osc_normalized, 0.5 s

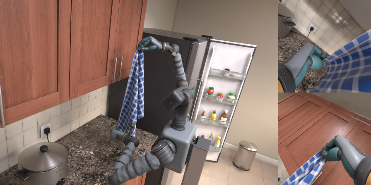R 407 -140 1701, 76 39 -52, 33 45 83, 0, tips 15 44 124, 23 50 126, 5 48 126, -13 47 121, -27 49 109. L 473 -80 1138, 53 -82 -23, -84 -54 0, 0, tips 13 -41 125, 22 -49 125, 5 -50 126, -13 -47 121, -27 -49 109. Camera -118 1004 1886, 37 -86 -35, -89 -43 14

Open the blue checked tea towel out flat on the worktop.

[-0.011, -0.123, -0.017, 0.044, 0.079, -0.083, 1.00, 0.000, 0.000, 0.000, 0.000, 0.000, 0.000, 0.000, 0.000, 0.000, 0.000, 0.000, 0.000, 0.000, 0.000, 0.000, -0.034, 0.115, 0.157, 0.127, 0.039, -0.022, 1.00, 0.000, 0.000, 0.000, 0.000, 0.000, 0.000, 0.000, 0.000, 0.000, 0.000, 0.000, 0.000, 0.000, 0.000, 0.000]
